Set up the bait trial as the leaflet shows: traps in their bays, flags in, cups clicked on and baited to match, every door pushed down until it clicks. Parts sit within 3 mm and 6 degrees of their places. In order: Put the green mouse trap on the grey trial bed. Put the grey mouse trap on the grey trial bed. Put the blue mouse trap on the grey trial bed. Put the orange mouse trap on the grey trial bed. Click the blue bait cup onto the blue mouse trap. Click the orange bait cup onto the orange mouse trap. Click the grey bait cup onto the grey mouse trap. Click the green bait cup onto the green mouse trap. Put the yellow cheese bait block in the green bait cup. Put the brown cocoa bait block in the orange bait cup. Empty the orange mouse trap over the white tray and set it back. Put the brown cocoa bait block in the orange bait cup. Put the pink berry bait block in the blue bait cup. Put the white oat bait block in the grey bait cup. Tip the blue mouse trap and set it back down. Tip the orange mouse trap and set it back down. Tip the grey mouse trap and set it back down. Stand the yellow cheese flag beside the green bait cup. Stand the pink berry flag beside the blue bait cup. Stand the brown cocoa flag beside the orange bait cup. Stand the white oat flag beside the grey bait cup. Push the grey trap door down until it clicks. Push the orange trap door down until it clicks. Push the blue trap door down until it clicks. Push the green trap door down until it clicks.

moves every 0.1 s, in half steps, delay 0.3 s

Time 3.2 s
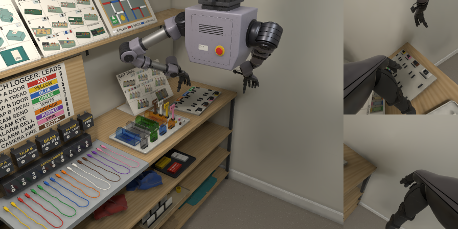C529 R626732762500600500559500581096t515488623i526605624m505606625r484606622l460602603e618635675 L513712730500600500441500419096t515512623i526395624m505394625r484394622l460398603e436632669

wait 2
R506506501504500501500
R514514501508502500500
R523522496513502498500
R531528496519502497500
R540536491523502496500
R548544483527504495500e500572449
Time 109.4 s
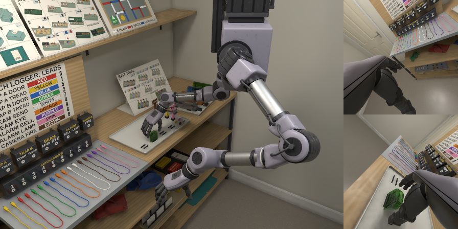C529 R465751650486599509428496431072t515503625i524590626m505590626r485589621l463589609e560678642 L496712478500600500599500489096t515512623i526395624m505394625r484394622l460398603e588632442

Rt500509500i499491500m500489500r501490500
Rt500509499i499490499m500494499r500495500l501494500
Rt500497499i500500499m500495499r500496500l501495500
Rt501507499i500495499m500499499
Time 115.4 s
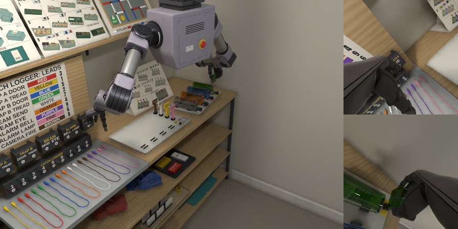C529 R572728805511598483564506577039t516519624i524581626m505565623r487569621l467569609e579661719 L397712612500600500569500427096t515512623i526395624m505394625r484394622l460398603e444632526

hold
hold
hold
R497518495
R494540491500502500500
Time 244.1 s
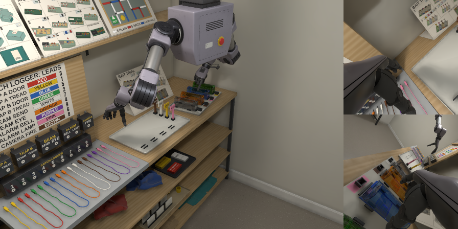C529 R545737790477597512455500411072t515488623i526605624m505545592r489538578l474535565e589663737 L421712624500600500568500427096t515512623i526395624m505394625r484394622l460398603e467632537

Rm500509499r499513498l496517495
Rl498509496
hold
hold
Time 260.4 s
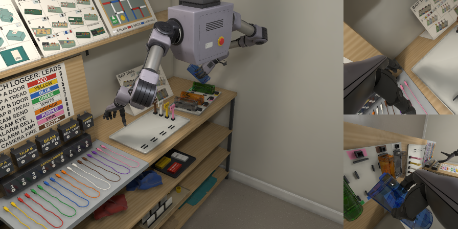C529 R545713790441558556457536417050t515515624i523579626m505580625r486579621l466576609e629631734 L421712624500600500568500427096t515512623i526395624m505394625r484394622l460398603e467632537

R531474559
R512488525
hold
hold
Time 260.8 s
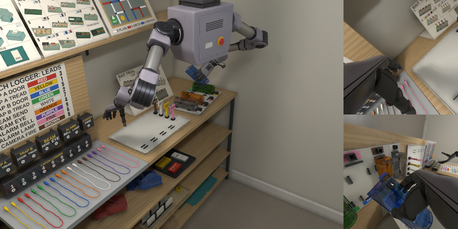C529 R545714790441558556457537417050t515515625i523579626m505580625r486579621l466576609e629631734 L421712624500600500568500427096t515512623i526395624m505394625r484394622l460398603e467632537

hold
hold
hold
hold
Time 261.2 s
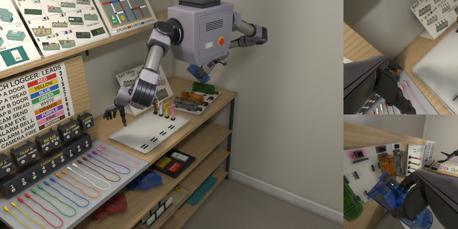C529 R545713790441558556457536417050t515515625i523579626m505580625r486579621l466576609e629631734 L421712624500600500568500427096t515512623i526395624m505394625r484394622l460398603e467632537

R499500496493500503500
R497500493484500507500
R494498489475500512500
R492498486471500515500
R491498484466500516500
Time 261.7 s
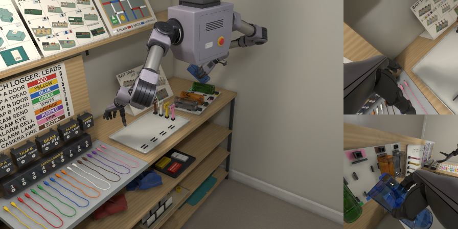C529 R545713789440560553457531416050t515515625i523579626m505580625r486579621l466576609e629631735 L421712624500600500568500427096t515512623i526395624m505394625r484394622l460398603e467632537

R489496484464500518500
R489496484462500517500
R489498484464500518500
R491500484466500516500
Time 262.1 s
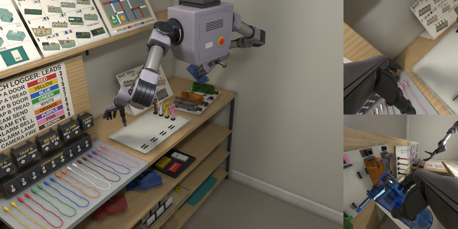C529 R543713786433563539454506411050t515515625i523579626m505580625r486579621l466576609e626636735 L421712624500600500568500427096t515512623i526395624m505394625r484394622l460398603e467632537

R491500484469498512500
R494500489476498510500
R495500493484500507500
R499500496491500504500
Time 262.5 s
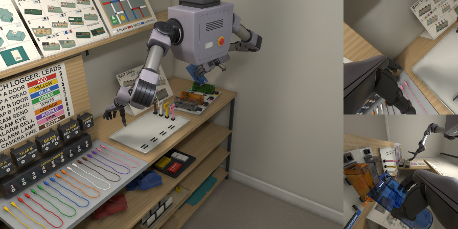C529 R541713782426563525455482413050t515515625i523579626m505580625r486579621l466576609e622642735 L421712624500600500568500427096t515512623i526395624m505394625r484394622l460398603e467632537

R502502502
R518514534500500500500
R530520555
R507504516
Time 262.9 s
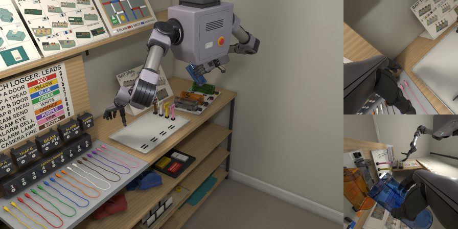C529 R540713780423562518457471415050t515515625i523579626m505580625r486579621l466576609e618646734 L421712624500600500568500427096t515512623i526395624m505394625r484394622l460398603e467632537

R479486463
R476484453
R490490478
hold
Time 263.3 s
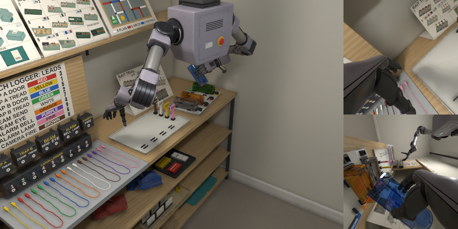C529 R541714783424562518457471415050t515515625i523579626m505580625r486579621l466576609e616647735 L421712624500600500568500427096t515512623i526395624m505394625r484394622l460398603e467632537

hold
hold
hold
R520514536
R533524559r500499501l500499500
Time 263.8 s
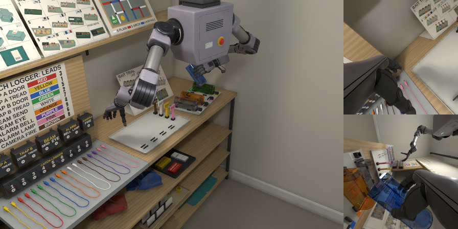C529 R540713780424562518456471415050t515515625i523579626m505580625r486579621l466576609e618646734 L421712624500600500568500427096t515512623i526395624m505394625r484394622l460398603e467632537

R508506520
R475484459
R475482448r500497500
hold
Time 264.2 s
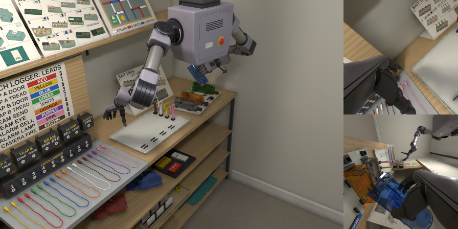C529 R543715787423561518457471415050t515515625i523579626m505580625r486579622l466575609e613649737 L421712625500600500568500427096t515512623i526395624m505394625r484394622l460398603e467632537

R498496498
hold
hold
hold
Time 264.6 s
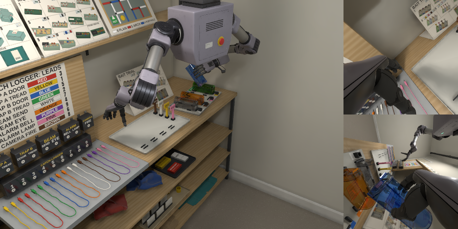C529 R540713781424562518456472415050t515515625i523579626m505580625r486578622l466575609e618646734 L421712624500600500568500427096t515512623i526395624m505394625r484394622l460398603e467632537

R521516541498500502500
R536528566495500503500
R508506520
R474482454
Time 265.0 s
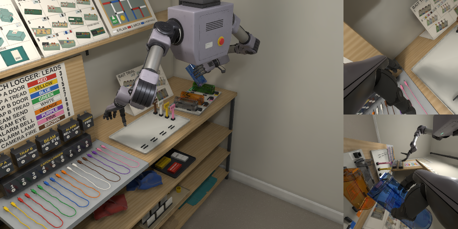C529 R540713781423562518457471415050t515515625i523579626m505580625r486578622l466575609e618646734 L421712624500600500568500427096t515512623i526395624m505394625r484394622l460398603e467632537

R474480444
hold
R498496498
hold
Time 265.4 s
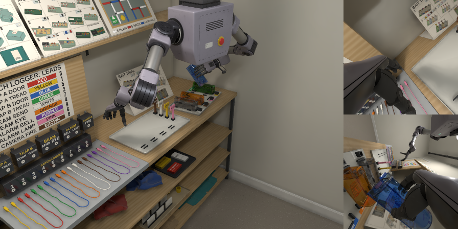C529 R540714781423561517457469415050t515515625i523579626m505580625r486578622l466575609e614648736 L421712624500600500568500427096t515512623i526395624m505394625r484394622l460398603e467632537

hold
hold
R521516541
R536526566
R510506522
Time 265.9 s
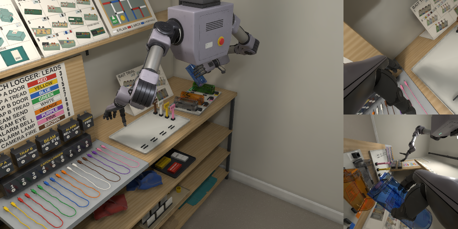C529 R540713780423561517457469415050t515515625i523579626m505580625r486578622l466575609e617647734 L421712624500600500568500427096t515512623i526395624m505394625r484394622l460398603e467632537

R474482456
R472480442
hold
R498496498
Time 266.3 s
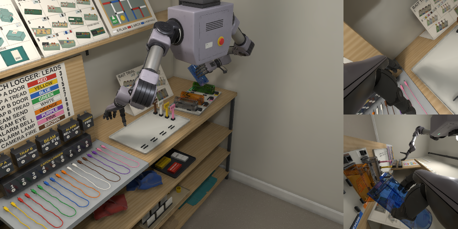C529 R543715788422561517457469415050t515515625i523579626m505580625r486578622l466575609e611650738 L421712625500600500568500427096t515512623i526395624m505394625r484394622l460398603e467632537

hold
hold
hold
R502506502499500494500
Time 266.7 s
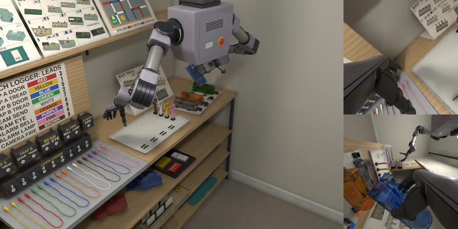C529 R540713781423561517457469415050t515515625i523579626m505580625r486578622l466575609e617647735 L421712624500600500568500427096t515512623i526395624m505394625r484394622l460398603e467632537

R503514507499498485500
R502522513498496477500
R503528515498494469500
R503532517497494465500
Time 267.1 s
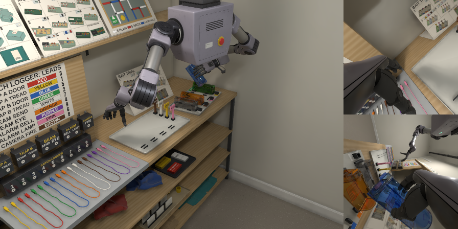C529 R540714781425564517456470415050t515515625i523579626m505580625r486578622l466575609e617647735 L421712624500600500568500427096t515512623i526395624m505394625r484394622l460398603e467632537

R503536519497494461500
R502538521497496461500r500497499l499499500
R503538519497496461500l499499500
R503538519497494461500l499499500
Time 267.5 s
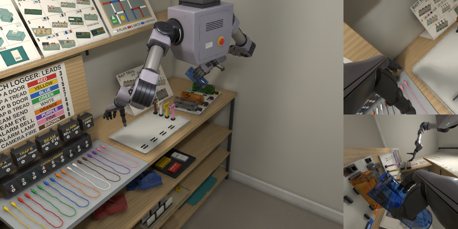C529 R541720784440579512454478414050t515515625i523579626m505580625r486578622l466575609e612651736 L421712624500600500568500427096t515512623i526395624m505394625r484394622l460398603e467632537

R503540519498494459500l499499500
R502540521498494459500r500498500l499499500
R503540519497494461500l499499500
R499548514498496469500l499500500
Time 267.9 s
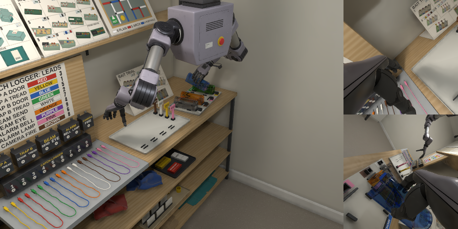C529 R543730788466594508453491412050t515514625i523579626m505580625r486578622l466575609e596660737 L421712624500600500568500427096t515512623i526395624m505394625r484394622l460398603e467632537

R500556510498496477500l499500500
R501554504l499499500
R500540500l499499500
R502522498l499499500
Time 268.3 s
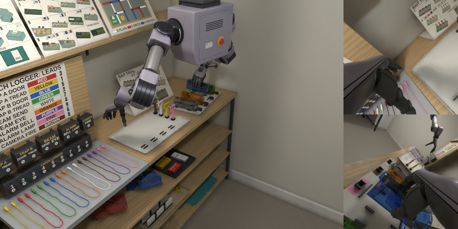C529 R544740791487599505455499411050t515515625i523579626m505580625r486578622l466575609e578663741 L421712624500600500568500427096t515512623i526395624m505394625r484394622l460398603e467632537

Rl499499500
Rl499499500
Rl499499500
Ri500489498l499499500
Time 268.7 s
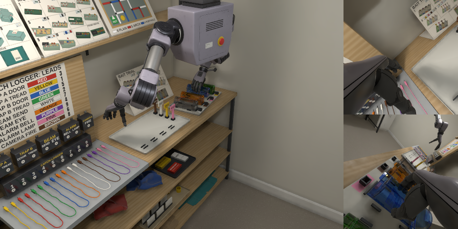C529 R544746791489599505455500410050t515515625i523579626m505580625r486578622l466575609e572662742 L421712624500600500568500427096t515512623i526395624m505394625r484394622l460398603e467632537

Rl499499500
Rl499499500
Rl498499500
Rl498500500
Ri500489499l498500500
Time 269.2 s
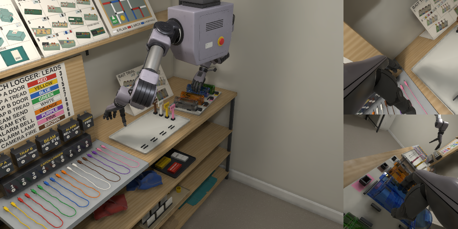C529 R544746791489599505455500410050t515515625i523579625m505580625r486578622l466575609e572662742 L421712624500600500568500427096t515512623i526395624m505394625r484394622l460398603e467632537

R500502500i500489499l498499500
R500512502
R500522502
R498522500
R500518500
hold
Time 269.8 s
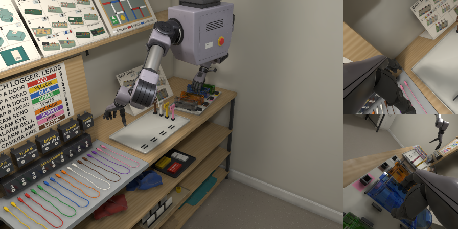C529 R544748791489599505455500410050t515515625i523579626m505580625r486579622l466575609e569662744 L421712624500600500568500427096t515512623i526395624m505394625r484394622l460398603e467632537

hold
R500500500
hold
R500502500t501512498i500492499m500499500
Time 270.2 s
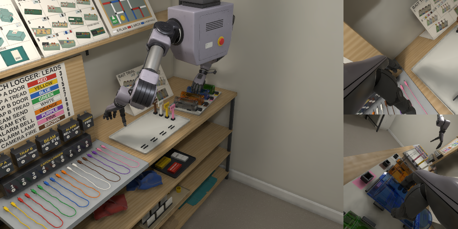C529 R544751791489599505455500411050t515515625i523579626m505580625r486578622l466575609e566660745 L421712624500600500568500427096t515512623i526395624m505394625r484394622l460398603e467632537

R500502500t500504500i500497500r500499500
R500502500t500499500i500501500m500501500r500501500l500501500
hold
R500496500t500499500i500501500m500501500r500501500l500502500
R500484500i500501500m500502500r500502500
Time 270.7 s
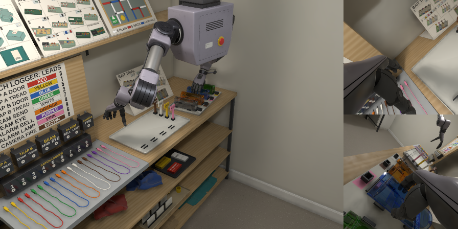C529 R544751791489599505455500410052t515513625i523580626m505580625r486579622l466575609e566660745 L421712624500600500568500427096t515512623i526395624m505394625r484394622l460398603e467632537

R500472500t500497500i500503500m500503500r500503500l499503500
R500462500t500493500i501506500m500507500r499508500l499505500
R498452498t500491500i501509500m500509500r499510500l498510501
R493438484t500490500i501510500m500511500r499511500l498511500
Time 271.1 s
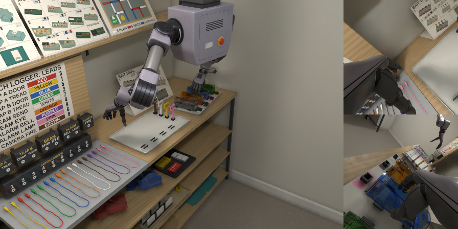C529 R544749791489599506455500410054t515512625i524582626m505582625r486580622l466577609e568661744 L421712624500600500568500427096t515512623i526395624m505394625r484394622l460398603e467632537

R482432466t500490500i501511500m500511500r499511499l497513497
R469450439t500489500i501510500m500511500r499511499l498510496
R458474421l498508496
R455494414498502500500m500503500
